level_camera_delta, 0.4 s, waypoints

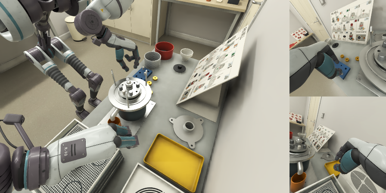R -62 359 135, 36 87 32, 89 -43 16, 15, tips 21 40 153, 30 76 154, 6 75 154. L -67 421 535, 14 99 -10, -90 8 -43, 10, tips 21 -37 153, 23 -80 155, 8 -54 93. Base. Camera 540, 0 77 63, 100 -1 0

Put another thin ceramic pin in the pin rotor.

R500501500t500500500i500500500m500500500 L500508512501500500499t500500500i500500500m500500500 B500500500
